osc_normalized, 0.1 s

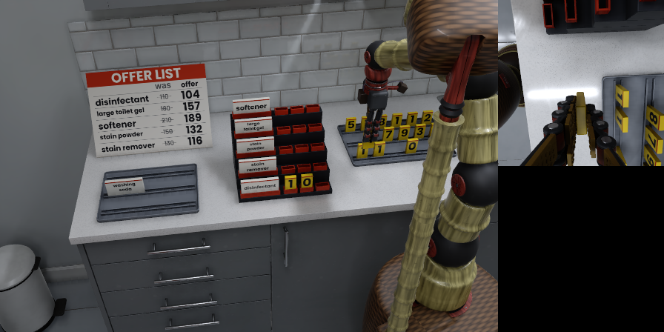R 490 -93 177, 1 -1 -100, 94 -35 1, 11. Base. Camera -540 814 1142, 70 -33 -63, -45 -89 -3

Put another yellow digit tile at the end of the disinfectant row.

[-0.001, 0.153, -0.019, 0.000, 0.000, 0.000, 1.00, 0.000, 0.000, 0.000]
